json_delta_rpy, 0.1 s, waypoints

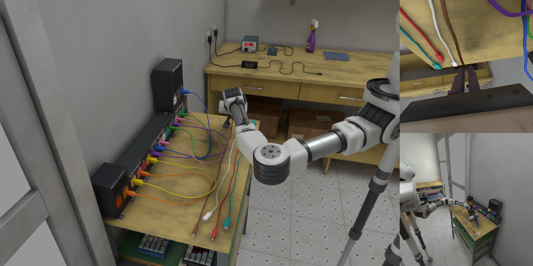R 717 -253 63, 10 -66 -75, 99 15 0, 10. Base. Camera 525 847 721, 25 -79 -56, -96 -29 -2

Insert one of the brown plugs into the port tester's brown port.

{"arm": {"position": {"x": 18.2, "y": -7.6, "z": 25.1}, "rotation": {"roll": -0.2, "pitch": 0.0, "yaw": 12.8}, "grip": 0.00}, "base": {"forward": 0.3, "left": -0.1, "turn_left": 0.0}}
